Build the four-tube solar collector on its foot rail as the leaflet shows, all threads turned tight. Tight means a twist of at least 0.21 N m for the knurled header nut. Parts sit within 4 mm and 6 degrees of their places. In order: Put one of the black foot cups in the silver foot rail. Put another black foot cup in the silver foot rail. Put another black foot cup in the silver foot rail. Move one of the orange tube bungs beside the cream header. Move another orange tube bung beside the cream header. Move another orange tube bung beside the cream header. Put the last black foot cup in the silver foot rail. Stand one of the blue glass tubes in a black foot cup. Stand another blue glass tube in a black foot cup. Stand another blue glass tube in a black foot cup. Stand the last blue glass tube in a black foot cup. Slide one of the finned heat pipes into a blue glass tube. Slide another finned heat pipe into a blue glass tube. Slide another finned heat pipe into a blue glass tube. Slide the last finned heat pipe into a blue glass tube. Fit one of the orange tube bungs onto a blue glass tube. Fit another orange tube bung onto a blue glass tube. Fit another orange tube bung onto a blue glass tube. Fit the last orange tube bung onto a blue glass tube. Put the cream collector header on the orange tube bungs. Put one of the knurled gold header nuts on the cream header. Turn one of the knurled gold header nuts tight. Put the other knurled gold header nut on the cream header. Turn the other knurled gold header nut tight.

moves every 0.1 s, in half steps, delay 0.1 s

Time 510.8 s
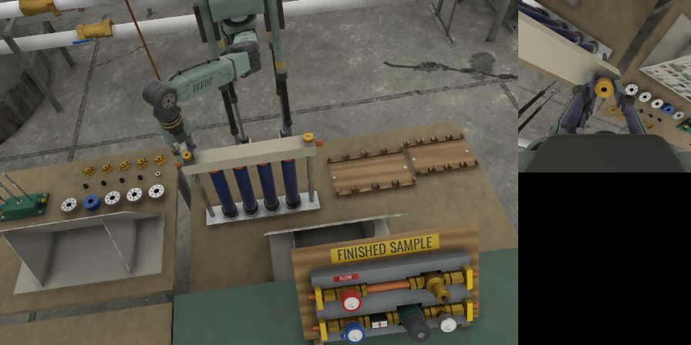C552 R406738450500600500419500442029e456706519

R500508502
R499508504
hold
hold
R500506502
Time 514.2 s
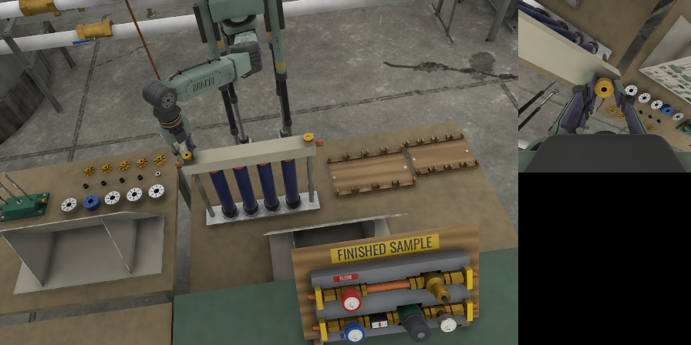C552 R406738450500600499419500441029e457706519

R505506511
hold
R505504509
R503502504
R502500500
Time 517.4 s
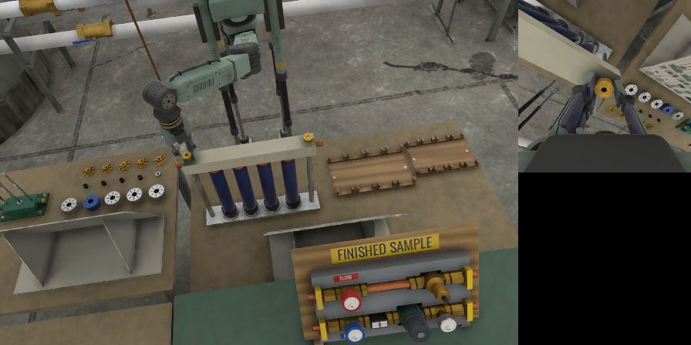C552 R406738450500600500420500441029e456707518

R503508496
R503510496
R502508498
R500508498
R500508500500502498500
R498508500
R500506498
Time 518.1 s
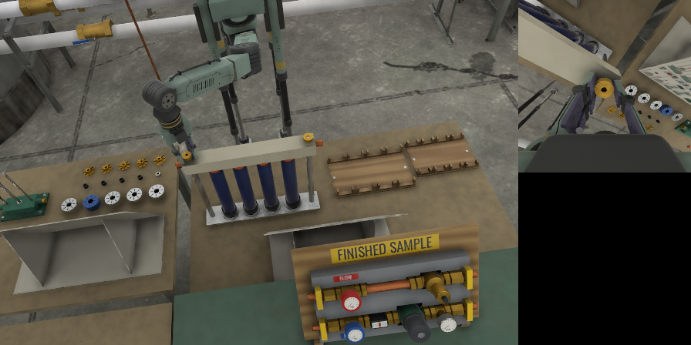C552 R406738450501600500420500440029e456707518

R499506496
hold
R497508496
R495508493
R495508491
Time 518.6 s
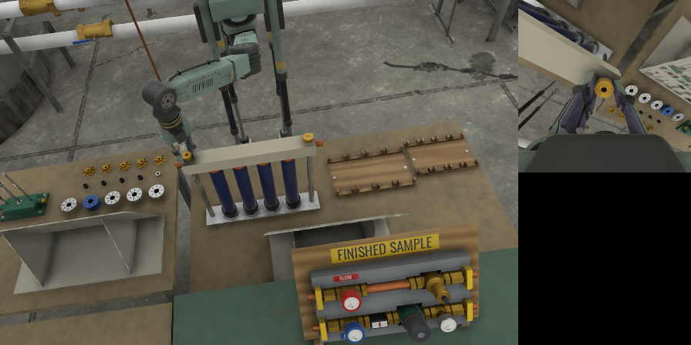C552 R406738450501600500420501441029e456707518

R493506489
R493506491
R495502495
R496500499498500502500
R498500502
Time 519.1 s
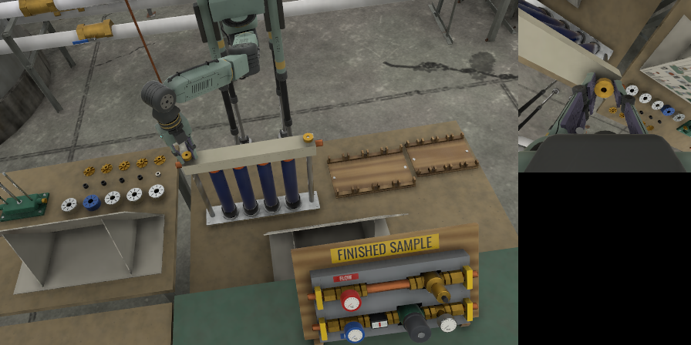C552 R406738450502600501420502441029e455707518

R499502506
R501504506
R501504506
R501504504
R500502502
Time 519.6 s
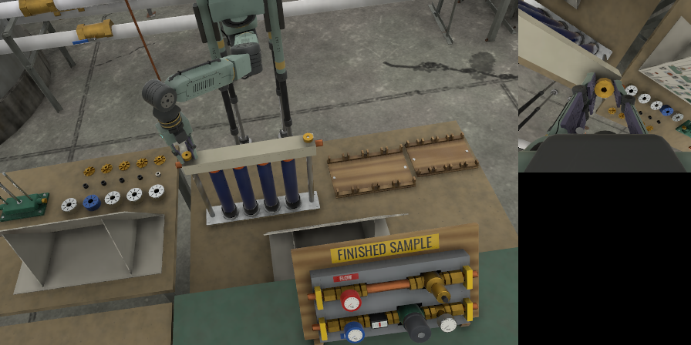C552 R406738450501600499420500441029e457707518

R500500500
R501498496
R499500496502498500500
R499502494500498500500
R501506496
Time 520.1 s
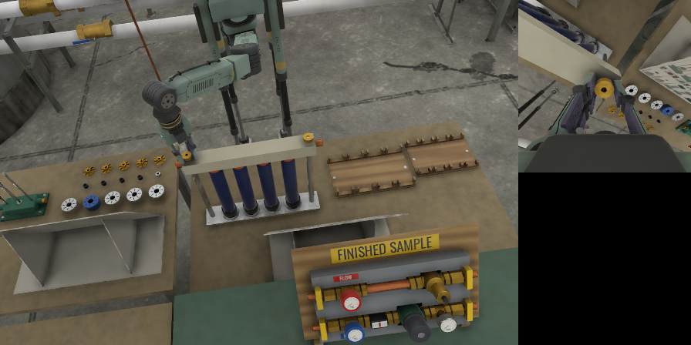C552 R406738450501600500420501440029e456707518

R501508496
R501510496
hold
R500508498
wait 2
R498506498
R496506497
hold
R494506499
R492508501
hold
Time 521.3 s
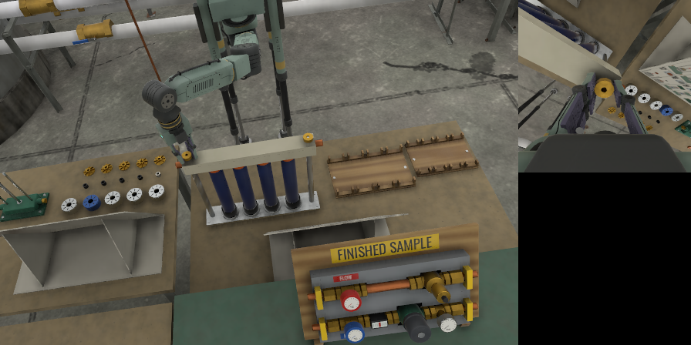C552 R406738450501600500420501440029e456707518

R490506503
R487506504
R485506508
R487506508
R489506507
R494504503
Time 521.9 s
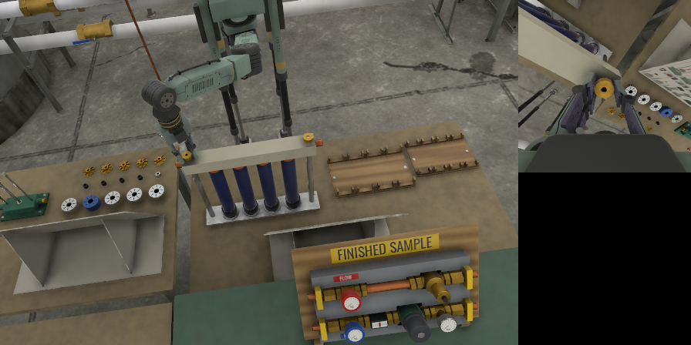C552 R406738450502600499421501439029e456707518

R496504501
R498504498
R499506496
R501506496
hold
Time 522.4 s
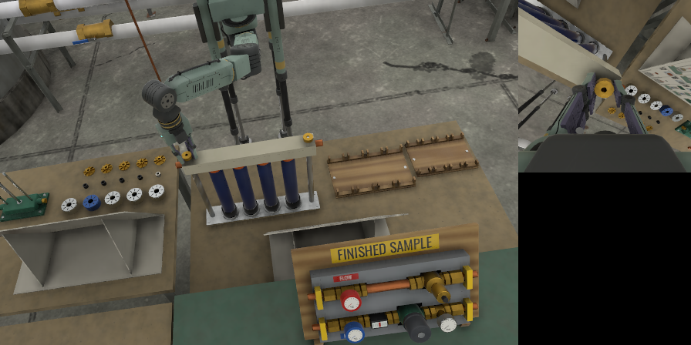C552 R406738450501600500420501440029e456707518

R502506496
hold
R502506498
R502508498
R504508499
R504506501
R506506503
R508506503
R509506505
hold
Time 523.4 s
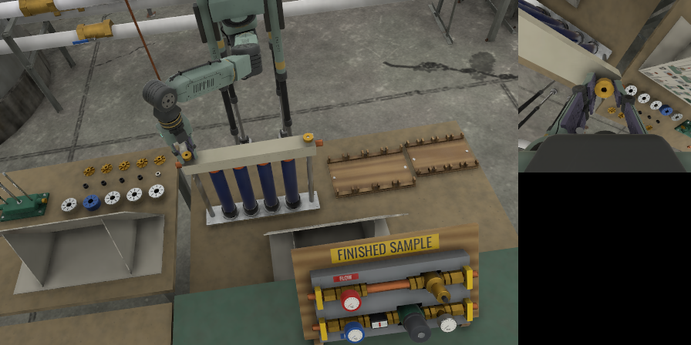C552 R406738450500600499420500440029e457707518

R506502503502498498500
R504500501
R501498496
R499502494
hold
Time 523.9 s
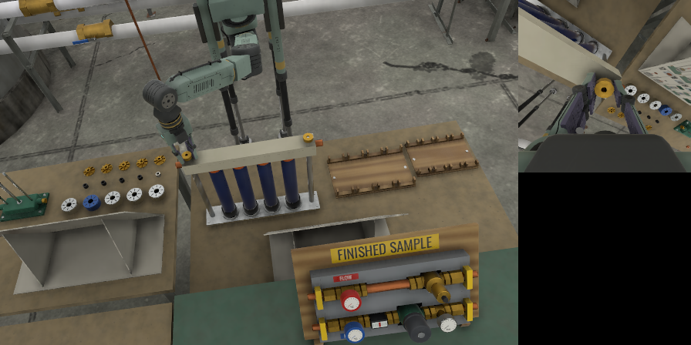C552 R406738450500600500420500440029e456708518

R499504494
hold
hold
R499504494498516500500
R499504494498536500500
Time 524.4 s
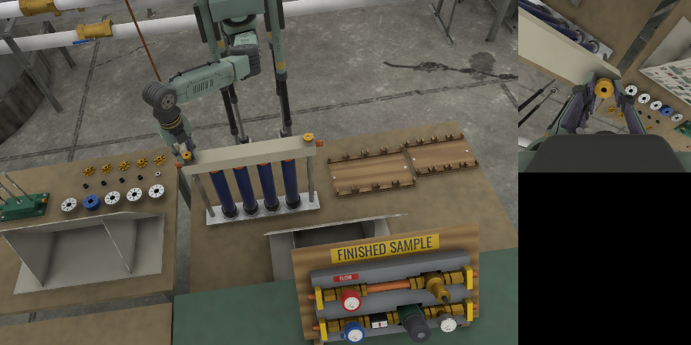C552 R406738450501600501420501440029e455708518

R499504494500566500500
R499506494500594500500e498504498
R499506494500608500500
R499506494500612500500
R499506494500612500500e500508498
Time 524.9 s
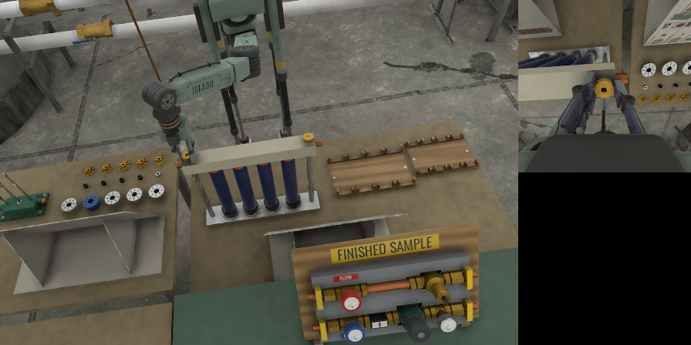C552 R406738450501600501400501507029e455709517

R499506494500612500500
R501506492500612500500
R501506492500612500500e500506498
R501506492500610500500e502502500
R501506492500612502500e502504498
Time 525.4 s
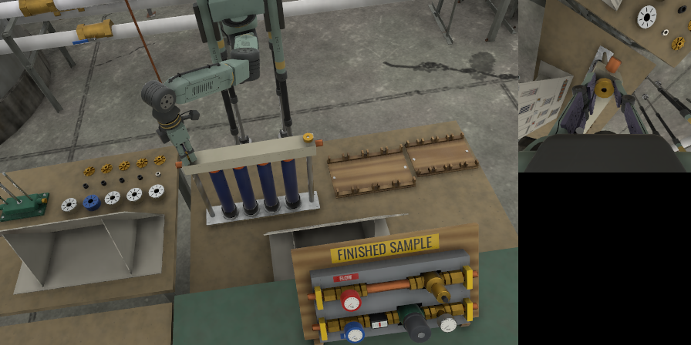C552 R406738450502600500453500588029e455711517

R501504492500610502500e501504496
R501504490500612500500e498506498
R499504490500610500500e496506497
R499504490500610500500e496506497
R499504490500612500500e498506498
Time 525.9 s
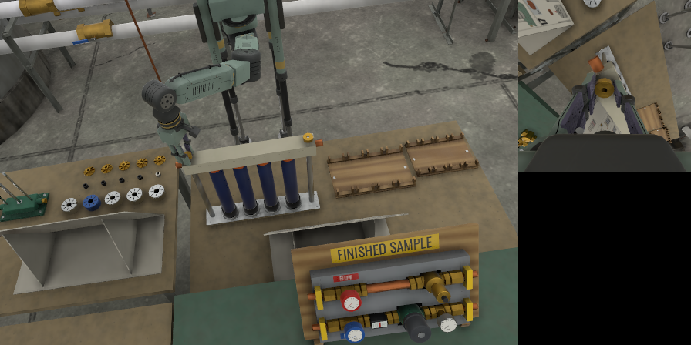C552 R406738450501600500547499588029e456712516

R499504490500610500500e496506497
R499504490500608500500e494504497
R499504490500610500500e496504499
R497504490500612500500e496506499
R497504490500606500500e496504499
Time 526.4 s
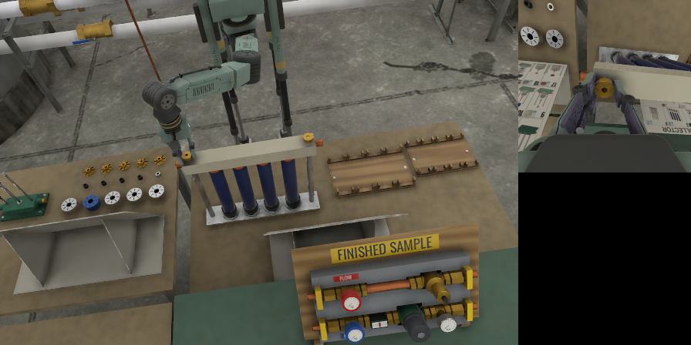C552 R406738450501600501600499509029e455713516

R497504490498568502500e498502498
R497504490498528502500
hold
hold
R497502492496484501510
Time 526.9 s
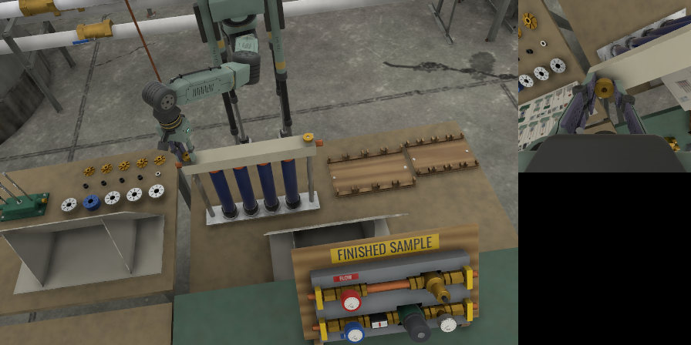C552 R406738450501600501595499469029e455713516

R497500492496466501500
R497498492496434501500
R498498498498406502500e502494502
R500498500498390502500
R500500500498388502500e506494503
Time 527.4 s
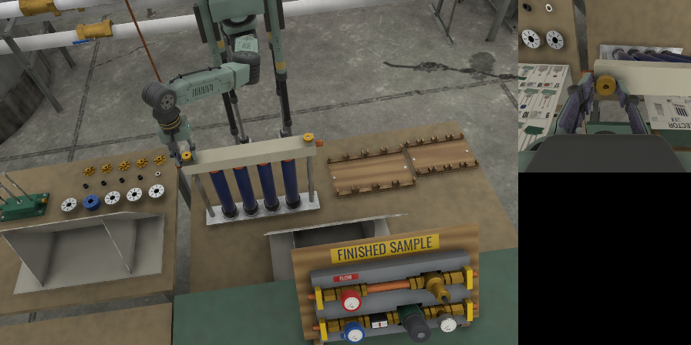C552 R406738449501600499597499523039e455713516

R500502500500388502500
R500500500500388502500
R500500500500388502500e500494502
R500500500500386500500
R500500500500388502500
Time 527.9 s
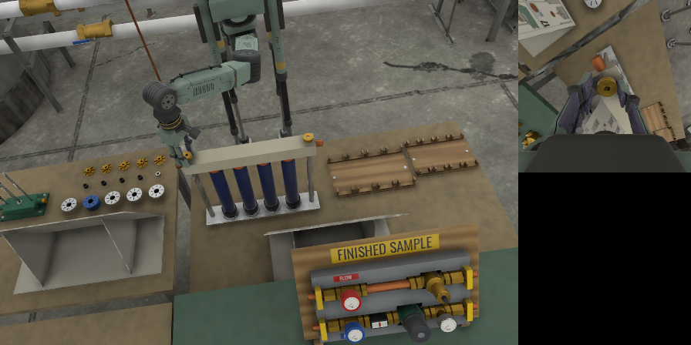C552 R406738449500600499532501595039e456712516

R498500500500386502500e502492502
R500500498500388502500
R500498500500386500500
R500500500500386500500e499494504
R500500500500390500500
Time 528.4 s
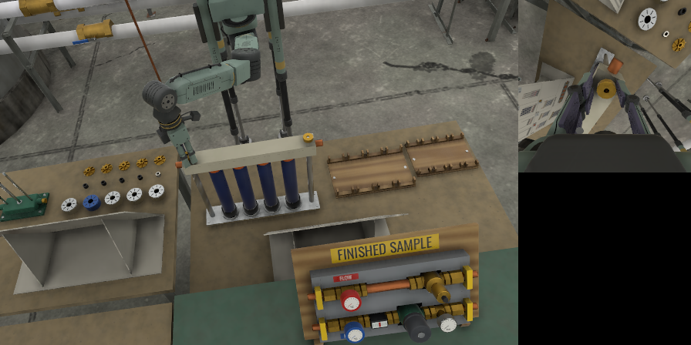C552 R406738449500600499437501577039e456711517

R500500500498386502500
R498500500498386502500e504494503
R500500500500390502500
R500500500500388502500e498490502
R500500500500386502500
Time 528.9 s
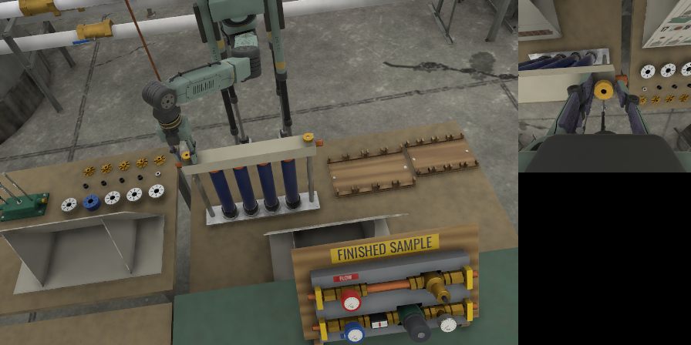C552 R406738449500600499401500487039e456709517

R500500500500388502500
R500500500500388502500e499492504
R500502500500398500487
R500500500500450500500
R498500500500508500500
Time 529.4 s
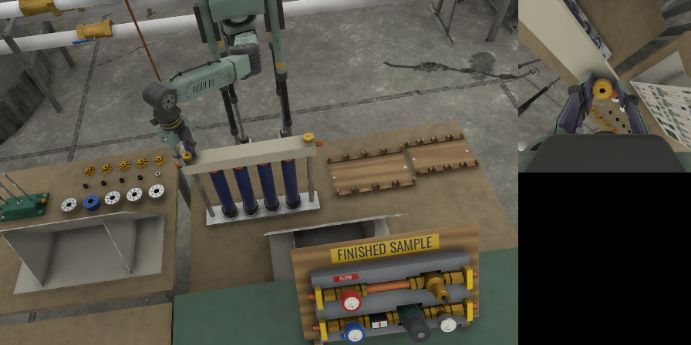C552 R406738449501600499452500412036e456707518

R499500496500562500500
R499500494500596500500e500502500
R499500494498610500500
R499500494498614500495
R499500494500616500500e496506497
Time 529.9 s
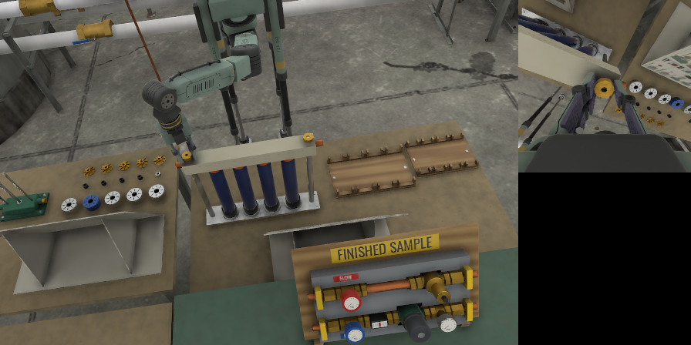C552 R406738450501600500408501461030e456708518

R499500494500616500500
R499500494498616500500
R499500492498616500500e498504498
R499500492498616500500e498502500
R499500492498618500500e498502498
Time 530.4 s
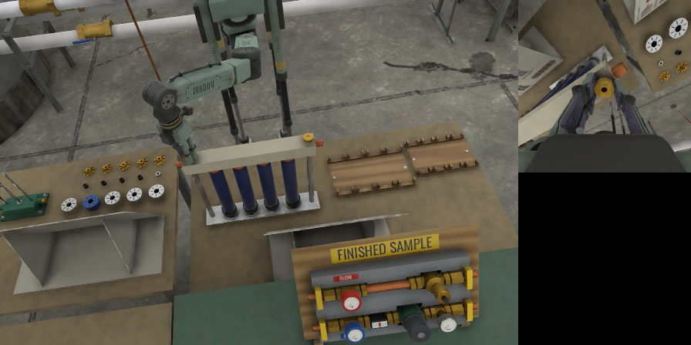C552 R406738450501600500418500558029e456710517

R499500492498614500500e498504498
R499500492498614500500e498504498
R499500492498614500500e498506498
R499500492498614500500e498504498
R499500492498612502500e499504496
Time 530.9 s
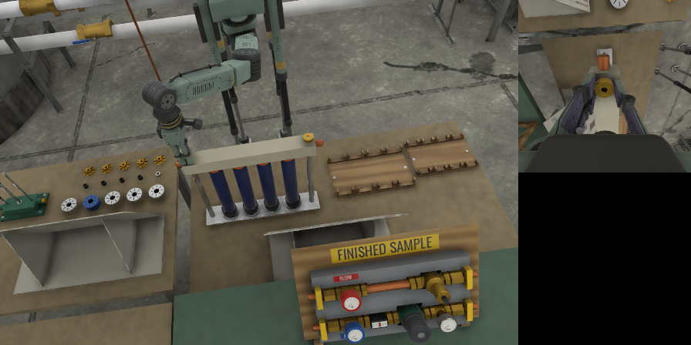C552 R406738450501600500507500600029e456711516

R499500490498612502500e500504498
R499500490498616500500e496504497
R497500492498616500500e496502497
R497500492498616500500e496502497
R497500492498614500500e496502497
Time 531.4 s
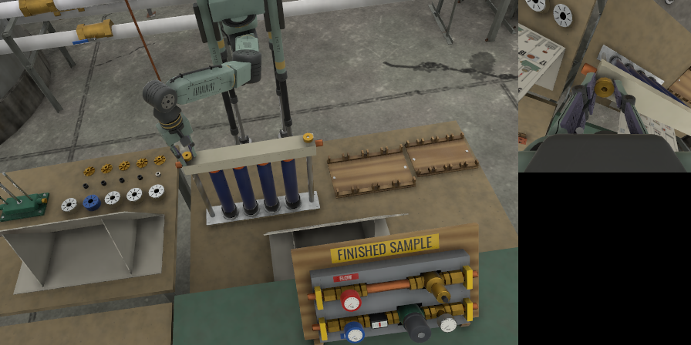C552 R406739450501600500588499548029e456712516

R497500492498616500500e496504497
R497500492498608500500e496502497
R497500494498568502500
R497500494498530502500
hold
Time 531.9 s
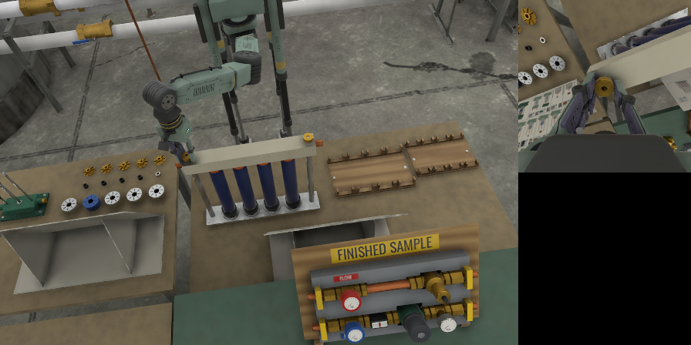C552 R406739450501600500595499470029e456713516

hold
R500502500500500500500
hold
hold
hold
R500500500500500500500
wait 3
R500500500500498500510
R498500498500488500500
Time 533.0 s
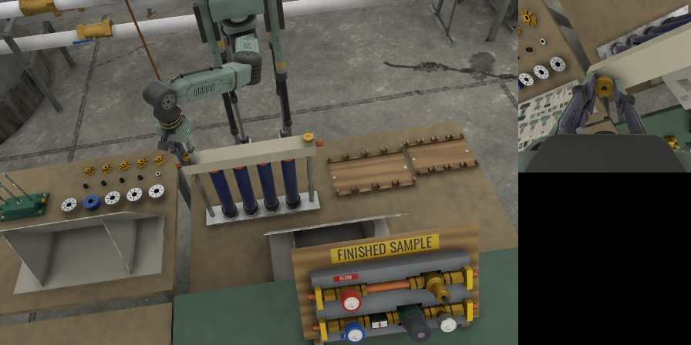C552 R406739449501600500595499469029e456713516

R499500496500470500500
R499500496498436500500
R500500498498406502500e502494500
R500498500500392502500
R500498500500388502500
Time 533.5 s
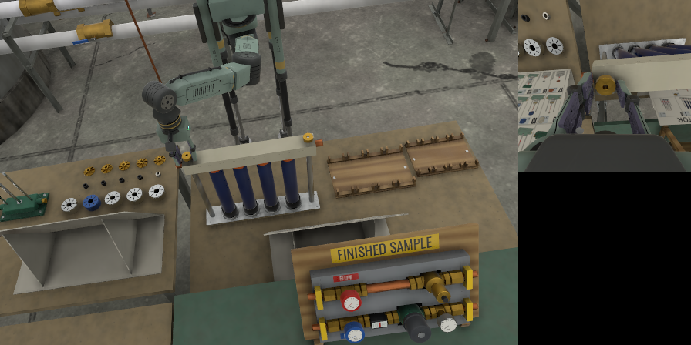C552 R406739449501600499599500512039e456713516

R500500500500390500500e501496504
R500502500500390500500
R500500500500388502500
R500500500500386502500e504496503
R502500500500384502500
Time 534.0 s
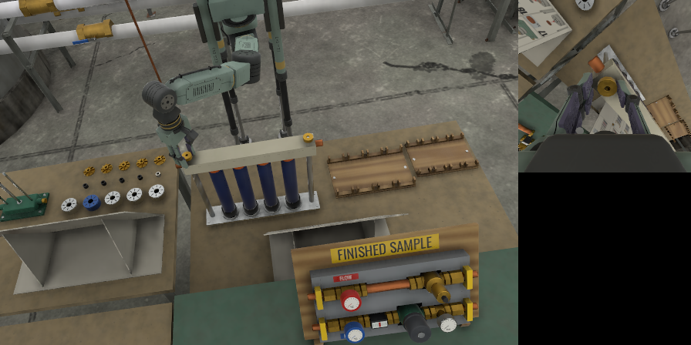C552 R406738449500600499544501590039e455712516

R498500500500388500500
R498500500500388500500e497494504
R498500500498386502500
R502500500498386502500
R500500500500388502500e499492504
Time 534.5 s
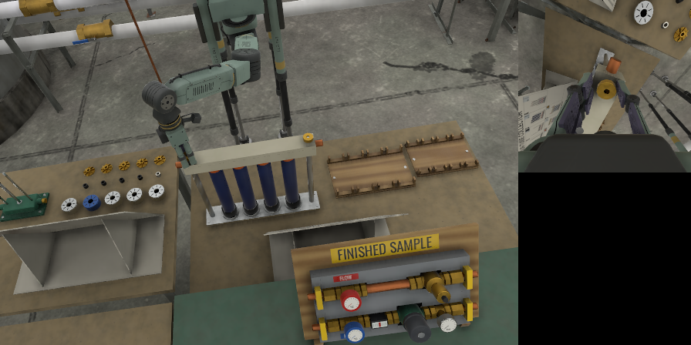C552 R406739449501600499446501584039e456711517

R498500500502390500500
R500498500500388500500
R500500500500386502500e504494503
R502500500498388502500
R500500500500386502500
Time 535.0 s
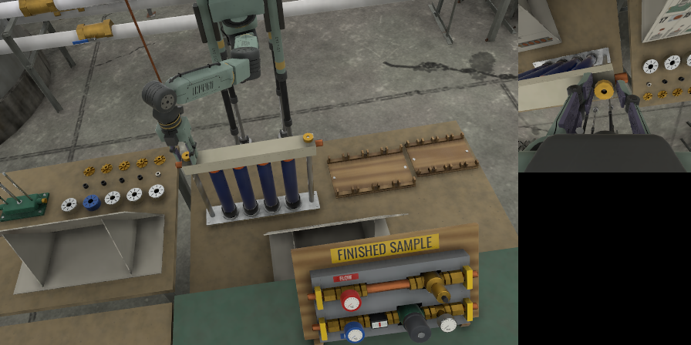C552 R406739449500600499400500499039e456710517

R498500500500388502500e499492504
R500500500500388500500
R500498500500400500487
R500500500500450502500
R500502500500508500500
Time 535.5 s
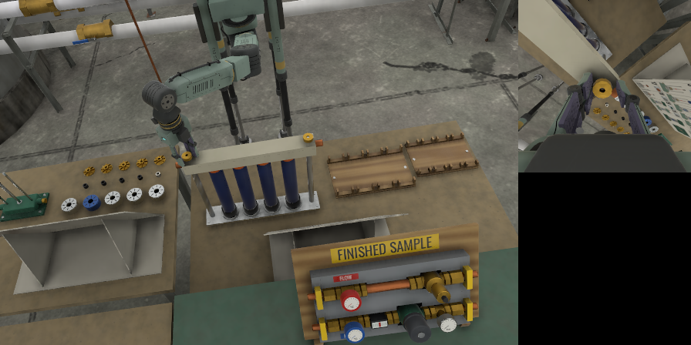C552 R406738449501600499446500416039e456708518

R500502498500562500500e502500500
R499502496500596500500
R499502494498610500500
R499502494498614500500e498506498
R499502494498614500496
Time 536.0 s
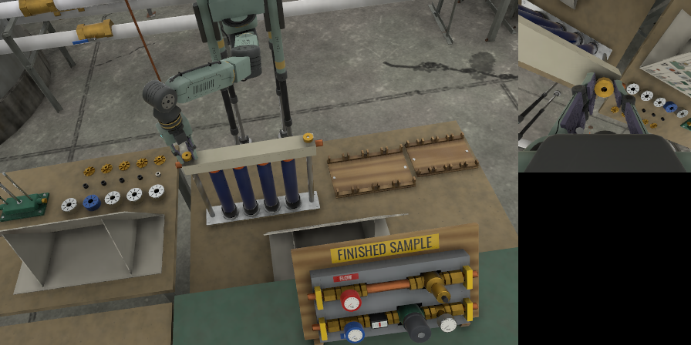C552 R406738450500600500411500454029e456709517

R499502492498614500500
R499502492498616500500e499504496
R499502492498614500500e498500498
R499502492498614500500e498502498
R499502492498614500500e498504498
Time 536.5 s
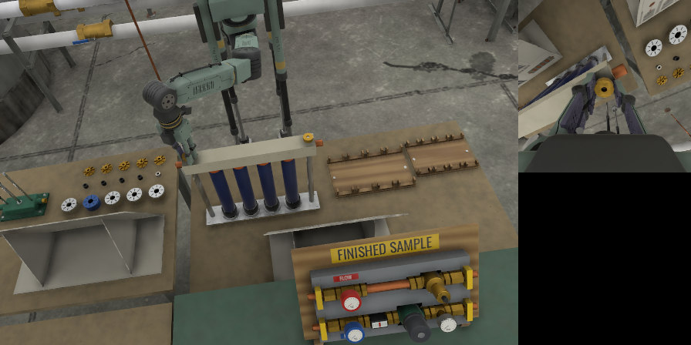C552 R406738450500600500414500551029e456710517

R499502492498616500500e498504498
R499502492498618500500e500506498
R499502492498618500500e498506498
R499502490498616500500e498506498
R499502490498616500500e498504498
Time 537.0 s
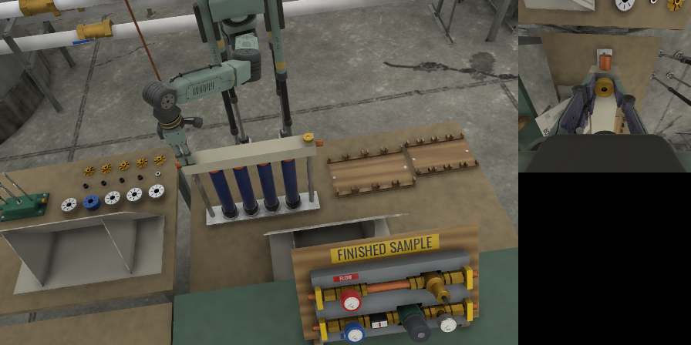C552 R406739450501600500497500600029e456711516

R499502490498614500500e500504498
R499502490498616502500e500504498
R499502490498616502500e500504498
R497502490498616500500e498506500
R497502492498614500500e498504498
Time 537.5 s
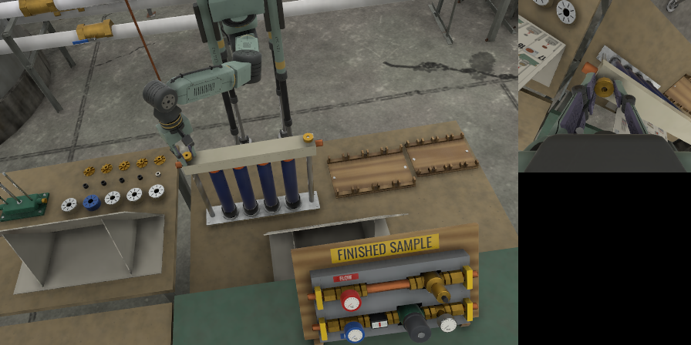C552 R406739450500600500584499555029e456713516

R497502492498614500500e498502500
R497502492498610500500e500502500
R497502492498570502500
hold
hold
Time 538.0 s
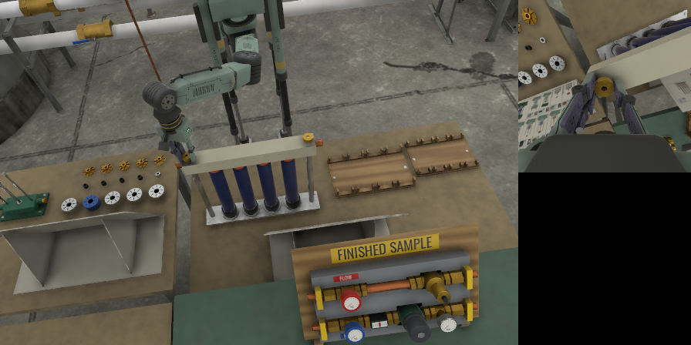C552 R406739450501600500595499469029e456713515

hold
R500502498500500500500
hold
hold
hold
R500500500500500500500
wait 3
R499500496498488500510
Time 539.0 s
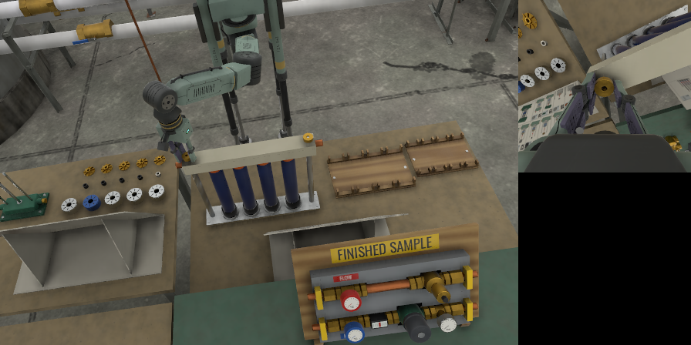C552 R406739450501600500595500468029e456713515

R499502494498470500500
R499502496498436502500
R498500498498406502500e504496503
R500498500500392500500
R500498500500388500500
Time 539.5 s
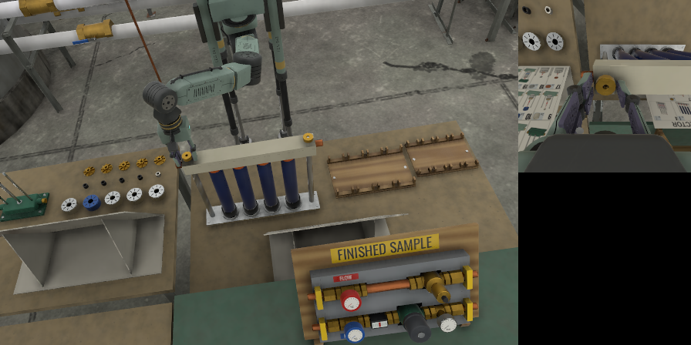C552 R406739449500600499598500520039e456713515

R500502500500388502500e504496503
R500502500500386502500
R500500502500386502500
R500500500500386500500e501496504
R502500500500386500500
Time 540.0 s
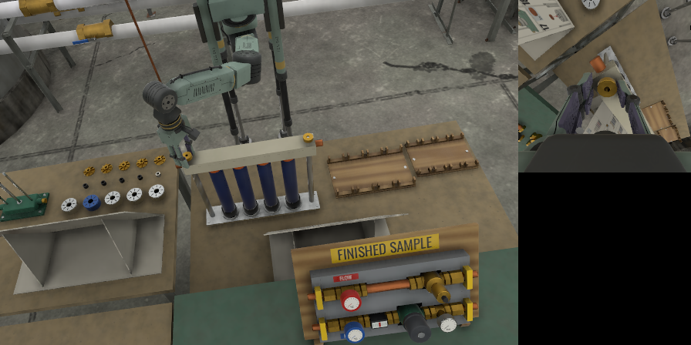C552 R406739449500600499535501594040e456713516

R500498500500386502500
R498500500498388502500e502494502
R500502500500386500500
R500500500500386500500
R498498500500388502500e501492504
